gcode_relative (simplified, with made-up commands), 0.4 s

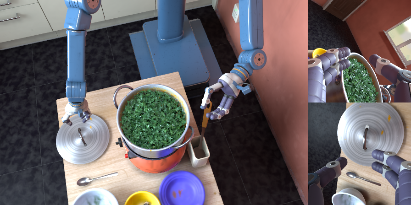R 557 -610 198, 7 -26 -96, -27 93 -27, 41, tips 0 -30 146, 12 28 147, -12 28 147. L 770 -126 482, 54 -83 -16, -46 -45 76, 31, tips 0 25 145, 12 -24 147, -12 -24 147. Camera 1133 -375 1381, -44 8 -90, 24 97 -3

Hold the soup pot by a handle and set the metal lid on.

T1 G91 G1 X-0.4 Y-0.2 Z-34.5 A0.0 B0.0 C0.0 S41.5
T2 G91 G1 X-0.3 Y0.1 Z-34.8 A0.0 B0.0 C0.0 S31.6
